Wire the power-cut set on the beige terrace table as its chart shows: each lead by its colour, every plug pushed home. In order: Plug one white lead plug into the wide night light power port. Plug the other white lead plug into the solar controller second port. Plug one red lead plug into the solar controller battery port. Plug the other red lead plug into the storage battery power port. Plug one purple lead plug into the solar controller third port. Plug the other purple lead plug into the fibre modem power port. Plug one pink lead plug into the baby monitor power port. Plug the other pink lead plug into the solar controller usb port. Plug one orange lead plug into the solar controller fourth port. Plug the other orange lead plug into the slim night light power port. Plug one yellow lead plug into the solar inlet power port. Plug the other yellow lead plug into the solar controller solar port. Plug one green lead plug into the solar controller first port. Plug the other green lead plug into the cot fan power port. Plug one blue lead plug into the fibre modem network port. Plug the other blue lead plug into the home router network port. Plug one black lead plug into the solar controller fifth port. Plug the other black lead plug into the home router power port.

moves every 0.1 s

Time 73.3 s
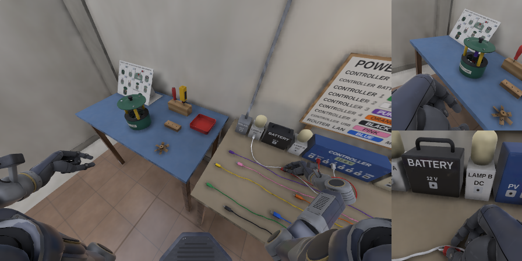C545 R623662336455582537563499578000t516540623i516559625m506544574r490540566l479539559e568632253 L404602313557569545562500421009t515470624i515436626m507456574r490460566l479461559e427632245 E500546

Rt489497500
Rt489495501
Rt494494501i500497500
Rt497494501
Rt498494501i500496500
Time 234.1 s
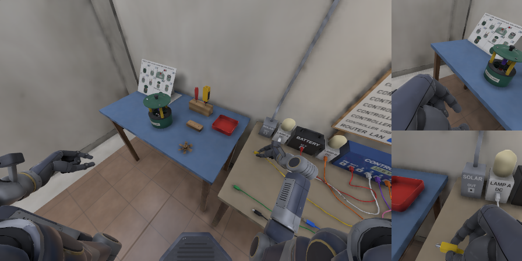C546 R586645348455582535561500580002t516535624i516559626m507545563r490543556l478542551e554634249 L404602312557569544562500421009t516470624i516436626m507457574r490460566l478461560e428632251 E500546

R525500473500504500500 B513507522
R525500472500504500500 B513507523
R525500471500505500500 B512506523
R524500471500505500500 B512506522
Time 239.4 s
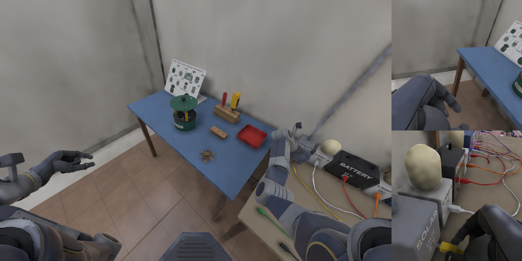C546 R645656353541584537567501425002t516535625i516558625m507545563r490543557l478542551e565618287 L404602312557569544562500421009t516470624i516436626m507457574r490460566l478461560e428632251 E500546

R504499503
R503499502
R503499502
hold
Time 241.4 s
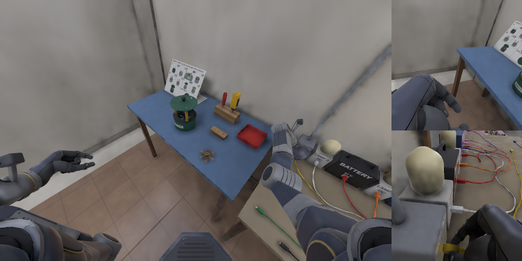C546 R648656357545584531556500417000t512537624i516558625m507545563r490543556l478542551e571608296 L404602313557569544562500421009t516470624i516436626m507457574r490460566l478461560e428632251 E500546

Rt511524490
hold
hold
R502500500501496500500
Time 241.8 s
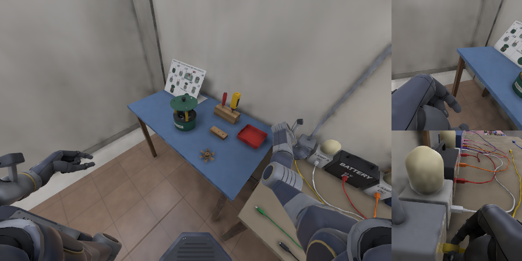C546 R648656357545584530556500417000t512537624i516558625m507545563r490543556l478542551e572607297 L404602313557569544562500421009t516470624i516436626m507457574r490460566l478461560e428632251 E500546

R501500497501492500500
R500500495501490500500
R499500494500491500500
R499500495500495500500
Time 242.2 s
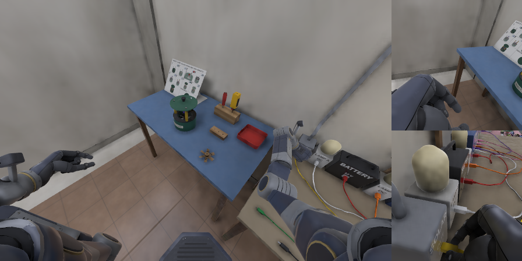C546 R647656356540584537567501425001t516536624i516557625m507545562r490543556l478542551e568615290 L404602312557570544562500421009t516470624i516436626m507457574r490460566l478461560e428632251 E500546

hold
hold
Rt505520492i503482492 L509502497500501500500
R499497497t502507498i501494498 L519505496
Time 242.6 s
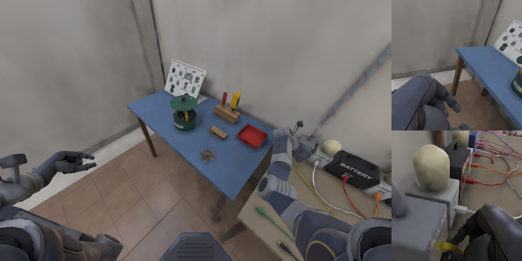C546 R647656356540584537567501426001t517536624i516557625m507545562r490543556l478542551e568615289 L406602312557570544561500421009t516470624i516436626m507457574r490460566l478461560e429632250 E500546

R496487495t500499500i500501500 L527507497500502501500
R490474495500500500500t500498500i500502500 L532507499500503501500
R483461501500498499500t500497500i500503500 L536507502499504501500
R478458506500495499500t499494500i499505500m500500502r500500503l500499501 L539508506499505501500
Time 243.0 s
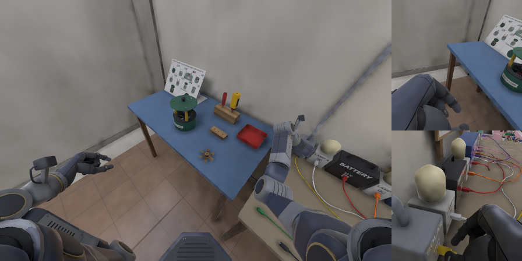C546 R642643356540583538569500427005t517533624i516560625m507545563r490543556l478542551e565617289 L422606313558571540557500418009t516470624i516436626m507457574r490460566l478461560e440634246 E500546

R478461509501490499500t498496500i499504500m500498507r500499504l501498505 L540507510499506501500
R479467507501484499500m500499505r500496505l500499504 L539506512499506501500
R480471504501481499500m499499507r500498506l500499503 L539506512499506502500
R481474501502481498500i500501500m499500505r500500504l501498503 L539506510500507502500
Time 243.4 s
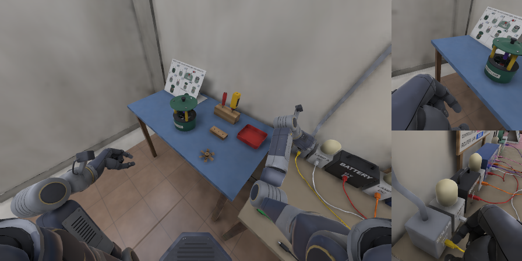C546 R632629359531582548584500446009t515530624i515564625m507543570r490540563l478540555e561620286 L439609318559573534549500413009t516470624i516436626m507457574r490460566l478461560e447635241 E500546

R482477499503481498500m499500505r500501503 L540505509500507502500
R482480496502481499500r500500502l501499503 L540505507499507502500
R483481493502482499500m500500502 L540506504499508502500
R484482491503482499500r500500502 L540507500499508502500
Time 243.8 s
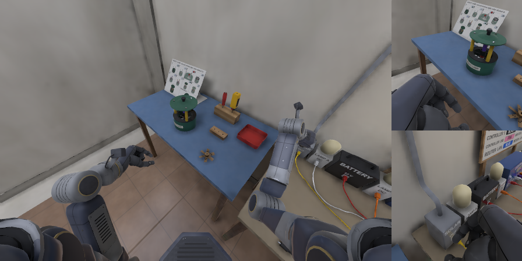C546 R624620358518580558596500471009t515530624i515564625m506543574r490540565l479538559e559624279 L457612320561575525539500408009t516470624i516436626m507457574r490460566l478461560e449635237 E500546

R484483488503481500500r500500501l500501501 L540508496500507502500
R485484485502481500500 L540508492500507501500
R485484483502481500500 L539509488500507501500
R484485482503481500500 L537510485499507502500
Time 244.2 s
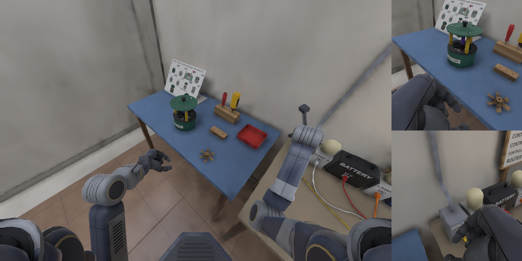C546 R616613352500577563600500500009t515530624i515564625m506543574r490540566l479539559e558628272 L474616316561577518529500404009t516470624i516436626m507457574r490460566l478461560e452633229 E500546

R485486480503481500500 L536510482499507502500
R485486478502481500500 L535510480500507502500e507491471
R485486475502481501500 L533510478500506502500e507489467
R485487473502481501500 L532510476500506501500
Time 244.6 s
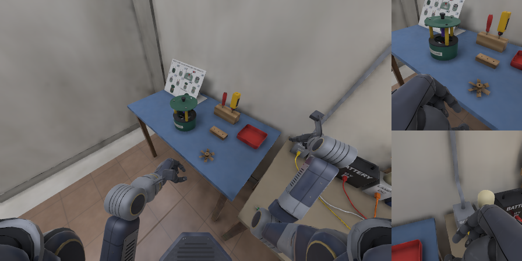C546 R609607342482575563596500528009t515530624i515564625m506543574r490540566l479539559e559630266 L489620307560579512519500402009t516470624i516436626m507457574r490460566l478461560e454630216 E500546

R486488472502481501500 L531511475500506501500
R486489471502481501500 L530513474500505502500
R486490469502481502500 L529513472500505502500
R486491467502481502500 L527513472500505501500
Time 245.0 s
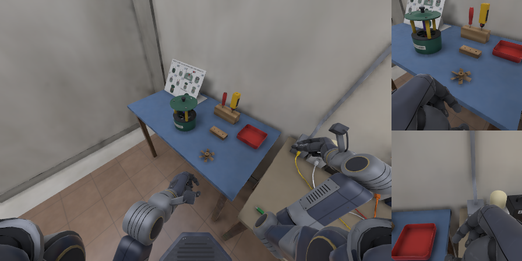C546 R602603329463573558584499554009t515530624i515564625m506543574r490540566l479539559e561631264 L502626295558581507511500401009t516470624i516436626m507457574r490460566l478461560e452623202 E500546

R487492466502481502500 L523513474500505501500
R488494467502481502500 L520512477500504501500
R490496472501484502500 L516510481500503501500
R493499478501487502500e511499497 L512509484500503501500
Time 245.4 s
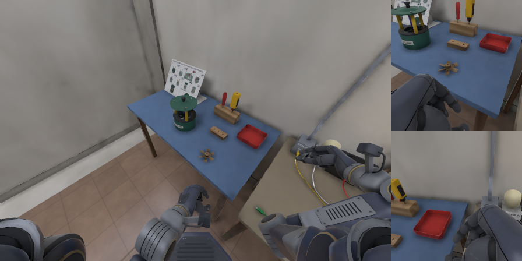C546 R596600316449571549568499573009t515530624i515564625m506543574r490540566l479539559e565631263 L510631286557582504506501400009t516470624i516436626m507457574r490460566l478461560e449615192 E500546

R495502483500491502500e507501492 L509510488
R496505488500495502500e502502491 L506509492
R497503494 L502505496
L500502499
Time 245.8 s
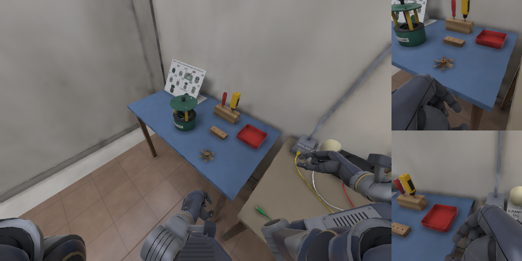C546 R595601311444569546563499578009t515530624i515564625m506543574r490540566l479539559e566631260 L513634283557582503504501400009t516470624i516436626m507457574r490460566l478461560e447612189 E500546

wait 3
R500500499
hold
R500501500
hold
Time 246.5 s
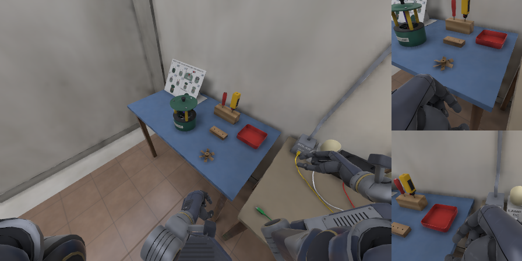C546 R595602311444569546563500578009t515530624i515564625m506543574r490540566l479539559e566631260 L513634283557582503504501400009t516470624i516436626m507457574r490460566l478461560e447612189 E500546

hold
hold
B499496497
B494486488
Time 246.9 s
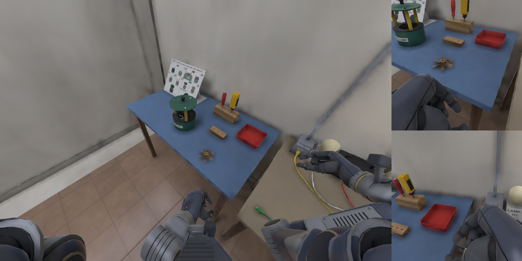C546 R595602311445570546563500578009t515530624i515564625m506543574r490540566l479539559e566631260 L513634283557582503504500400009t516470624i516436626m507457574r490460566l478461560e448612188 E500546

B487472477
B481460467
B478452460
B477450458
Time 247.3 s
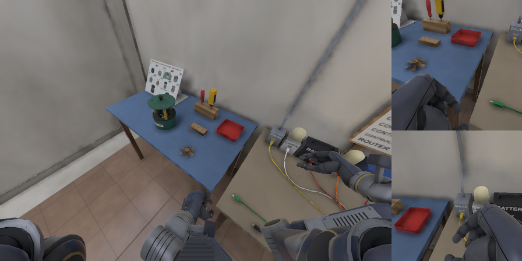C546 R595602311444569546563500577009t515530624i515564625m506543574r490540566l479539559e562631262 L513634283557582503504501400009t516470624i516436626m507457574r490460566l478461560e444612189 E500546

B479454462
R497499500 B483463469
B489476479
B495489490
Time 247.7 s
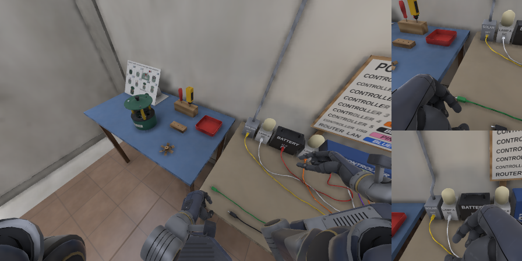C545 R594602311444569546563500578009t515530624i515564625m506543574r490540566l479539559e564631261 L512634283557582503505501400009t516470624i516436626m507457574r490460566l478461560e445612189 E500546

B498490492
B496480484
B492465473
B489454465
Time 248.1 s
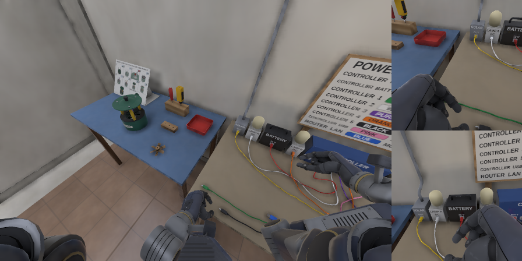C546 R595601311445570546563499577009t515530624i515564625m506543574r490540566l479539559e564631261 L513634283558582503504500400009t516470624i516436626m507457574r490460566l478461560e446612188 E500546

B487448461
L501500499500500500500 B487449462
B489456466
B492466473
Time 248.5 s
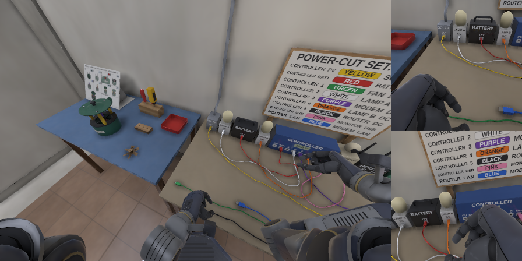C546 R595602311444569546563500578009t515530624i515564625m506543574r490540566l479539559e563631261 L512634283557582503504500400009t516470624i516436626m507457574r490460566l478461560e445612189 E500546

B495480483
B499491493
B500489491
B500475481
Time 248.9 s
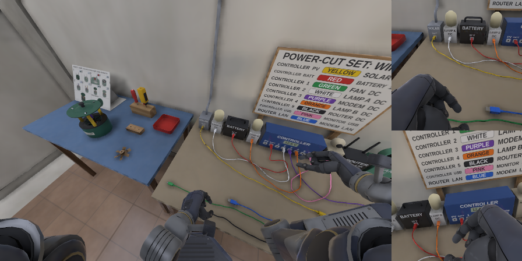C546 R595601311445570546563499578009t515530624i515564625m506543574r490540566l479539559e567631260 L514634283558581503504500400009t516470624i516436626m507457574r490460566l478461560e448612188 E500546

B499461470
B498452464
L505500499 B497448460
B497449461
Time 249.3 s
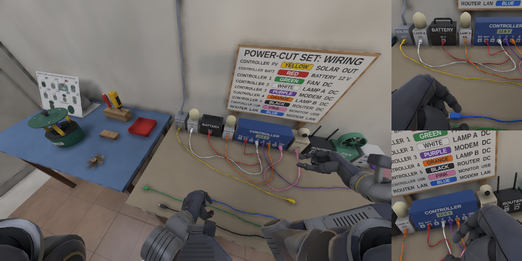C546 R595602311444569546563500577009t515530624i515564625m506543574r490540566l479539559e562631261 L512634283557582503504500400009t516470624i516436626m507457574r490460566l478461560e444612188 E500546

B498456466
B499467474
B500481485
B501491493
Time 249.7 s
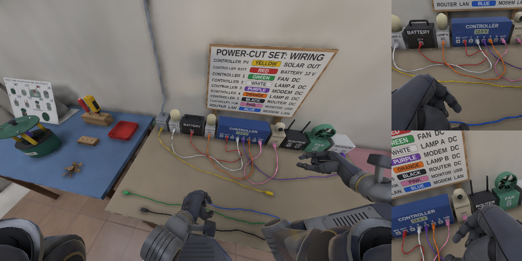C546 R594602311444569546563500578009t515530624i515564625m506543574r490540566l479539559e564631260 L512634283557582503504500400009t516470624i516436626m507457574r490460566l478461560e445612189 E500546

B502488490
B504475479
B506460469
B508450462
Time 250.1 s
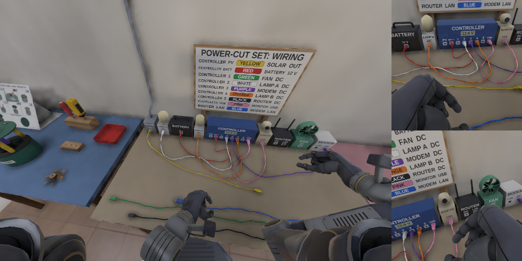C546 R595602311445570546563499577009t515530624i515564625m506543574r490540566l479539559e564631260 L513634283558582503504500400009t516470624i516436626m507457574r490460566l478461560e446612188 E500546

B508447459
B507450461
B506458467
B504470476
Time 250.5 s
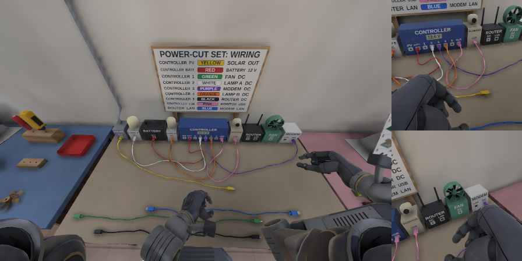C546 R595602311444569546563500578009t515530624i515564625m506543574r490540566l479539559e563631260 L512634283557582503504500400009t516470624i516436626m507457574r490460566l478461560e445612188 E500546

B502484487
hold
hold
hold
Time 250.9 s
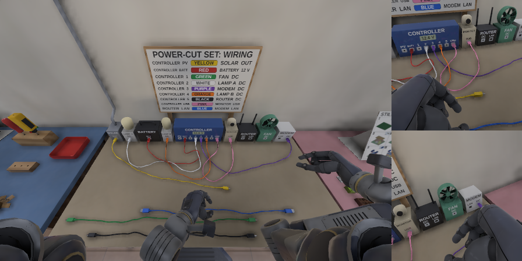C546 R595601311444569546563499578009t515530624i515564625m506543574r490540566l479539559e567631260 L513634283558582503504500400009t516470624i516436626m507457574r490460566l478461560e448612189 E500546

hold
R503501500500500500500
hold
hold
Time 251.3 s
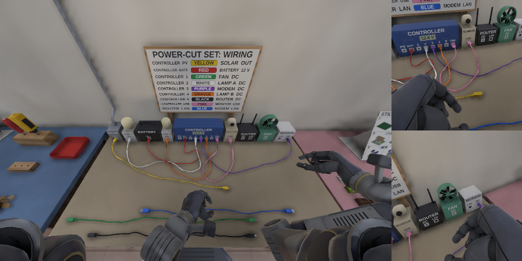C546 R595602311444569546563500578009t515530624i515564625m506543574r490540566l479539559e566631260 L513634283557582503504500400009t516470624i516436626m507457574r490460566l478461560e447612189 E500546

L500501501
L504504510500501500500
L508508520500502500500
L512511531500503500500
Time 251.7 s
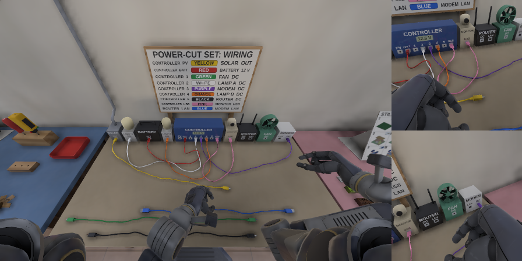C546 R595602311444570546563499578009t515530624i515564625m506543574r490540566l479539559e566631260 L515636289557582502502500400009t516470624i516436626m507457574r490460566l478461560e449617194 E500546

L514513539500504500500
L514514541500505500500
L514515538500505500500
L511517530500504499500
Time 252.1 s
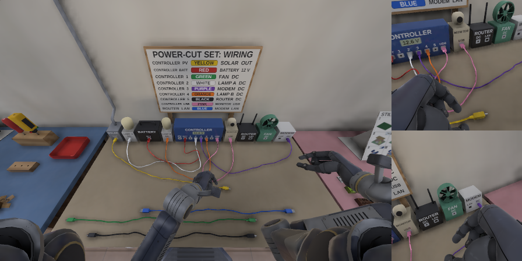C546 R595602311444570546563500578009t515530624i515564625m506543574r490540566l479539559e566631260 L522643306557582497495500400009t516470624i516436626m507457574r490460566l478461560e450631219 E500546

L507518521500503499500
L504517512
L502515505500501500500
L500509501
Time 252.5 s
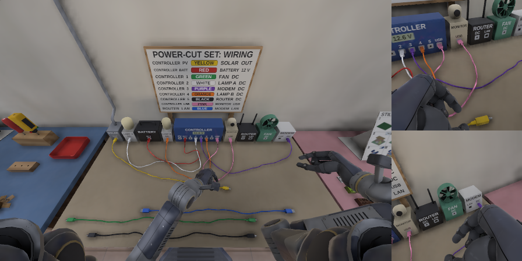C546 R595602311444570546563500578009t515530624i515564625m506543574r490540566l479539559e566631260 L523650311557582495493499400009t516470624i516436626m507457574r490460566l478461560e448633226 E500546

hold
hold
hold
hold
L508505500
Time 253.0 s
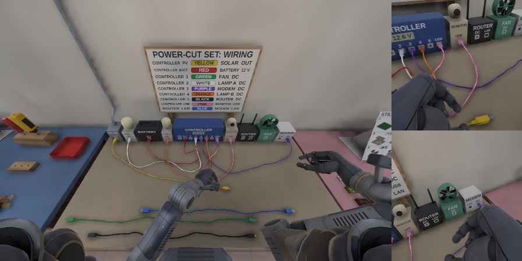C546 R595602311444570546563500578009t515530624i515564625m506543574r490540566l479539559e566631260 L524650311557582496493500400009t516470624i516436626m507457574r490460566l478461560e448633226 E500546

L517512500500501500500
L522517501501502500500
L522518502501503500500
L516517501
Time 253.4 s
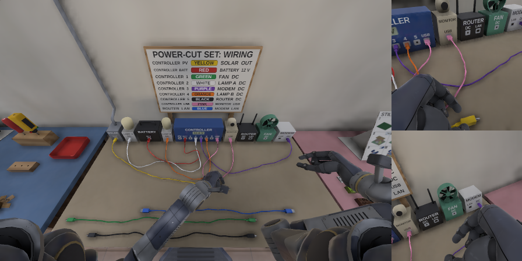C546 R595602311444570546563500578009t515530624i515564625m506543574r490540566l479539559e566631260 L533658311557582494489500401009t516470624i516436626m507457574r490460566l478461560e444634235 E500546

L509515500
L505513499
L502510499
L500505500
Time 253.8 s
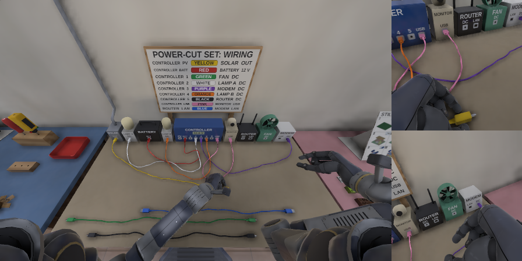C546 R595602311444570546563500578009t515530624i515564625m506543574r490540566l479539559e566631260 L535663311557582494489500401009t516470624i516436626m507457574r490460566l478461560e443635238 E500546

hold
hold
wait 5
L499500499t499496500i500505500
hold
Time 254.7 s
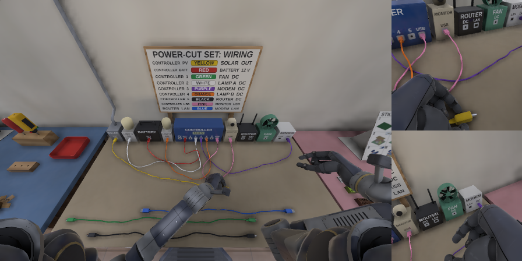C546 R595602311444570546563500578009t515530624i515564625m506543574r490540566l479539559e566631260 L535663311557582494489500401006t515469624i516438626m507457574r490460566l478461560e443635237 E500546

Li500506500
Lt500497501i501506500
Lt500497500
Lt501497499i501505498
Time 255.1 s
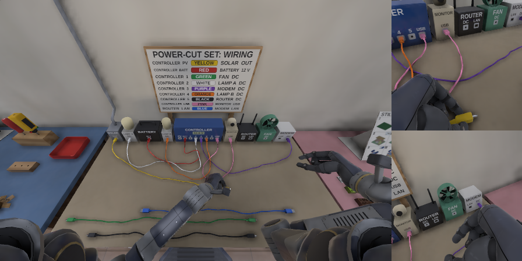C546 R595602311444570546563500578009t515530624i515564625m506543574r490540566l479539559e566631260 L535663311557582494489500401002t515467625i516442626m507457574r490460566l478461560e443635237 E500546

Lt501489496i502512495m500499498r500500497l501500498
Lt502482493i503518492m500500497
Lt502483494i503515494m500500497r500500497l501500497
Lt501490497i501509497m500500497r500500497l501500497
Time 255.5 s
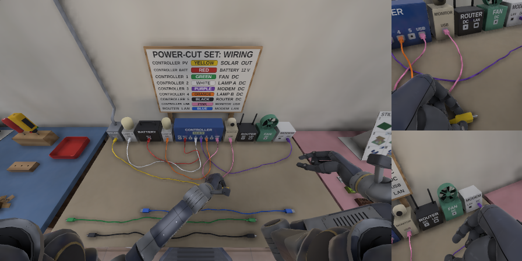C546 R595602311444570546563500578009t515530624i515564625m506543574r490540566l479539559e566631260 L535663311557582494489500401000t515465624i517443625m507457571r490460563l479461557e443635237 E500546

Lt501493498i500507498m500500497r500500497
Lm500500497r500500497l500500498
Li501508497m500500497r500500497l500500498
Lm500500497l500500498
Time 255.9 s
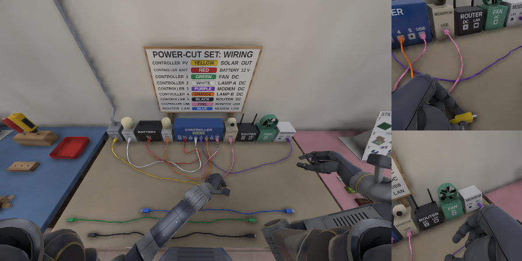C546 R595602311444570546563500578009t515530624i515564625m506543574r490540566l479539559e566631260 L535663311557582494489500401001t515466624i516442625m507456567r490460560l479461554e443635237 E500546

Lm500500497r500499497l500499498
L498495500
L496485501t501493498i501507498m500500497l500499498
L490474504500498500500
